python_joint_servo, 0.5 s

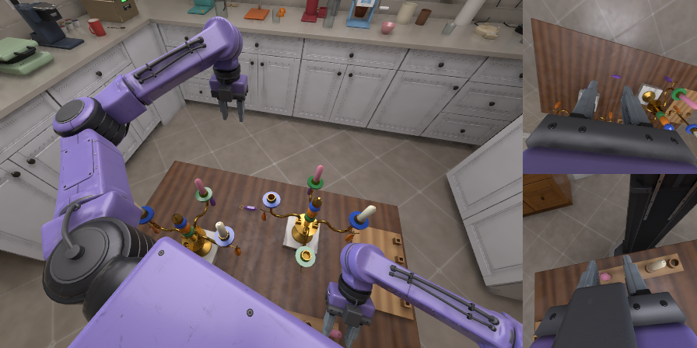R joints 58 48 84 127 -45 -117 -71, 172 -146 178, -67 -14 -72, -21 98 1, 44. L joints 94 63 101 92 -41 -131 -85, 525 358 407, 0 0 -100, 32 -95 0, 42. Torso joints 823. Base. Head 29 54. Camera 114 34 809, 51 28 -81, 48 -88 0
right.servo_j([1.007, 0.830, 1.472, 2.218, -0.787, -2.045, -1.240])
right.gripper.move(0.044)
left.servo_j([1.635, 1.098, 1.756, 1.599, -0.708, -2.278, -1.482])
left.gripper.move(0.042)
torso.move(0.823)
base.move(0.000, 0.000, 0.000)
head.move(0.498, 0.948)

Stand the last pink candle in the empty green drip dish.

right.servo_j([0.957, 0.852, 1.439, 2.141, -0.829, -2.090, -1.349])
head.move(0.497, 0.948)
